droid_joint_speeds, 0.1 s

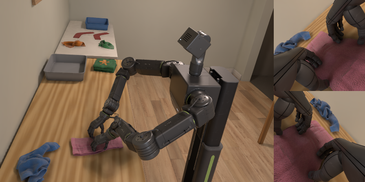R joints 83 36 -119 99 -145 33 -104, 530 -86 18, -1 9 -100, 91 42 2, 41, tips 14 12 105, 18 65 105, 4 65 105, -11 66 102, -23 68 92. L joints 67 27 -100 100 25 -64 90, 513 19 17, 2 -8 -100, -100 9 -3, 40, tips 12 -14 104, 18 -66 105, 3 -67 105, -11 -66 102, -23 -68 92. Torso joints 737. Base. Camera 551 1151 964, -16 -88 -46, -99 13 10

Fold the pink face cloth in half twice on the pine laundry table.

[0.05, -0.01, -0.07, -0.04, 0.08, -0.14, -0.14, 0.49, 0.000, 0.000, 0.000, 0.000, 0.000, 0.000, 0.000, 0.000, 0.000, 0.000, 0.000, 0.000, 0.000, 0.000, 0.000, -0.04, -0.02, 0.03, 0.03, -0.03, -0.14, 0.11, 0.49, 0.000, 0.000, 0.000, 0.000, 0.000, 0.000, 0.000, 0.000, 0.000, -0.004, -0.010, -0.010, 0.000, 0.000, 0.000, 0.000, 0.000, 0.000, 0.00]
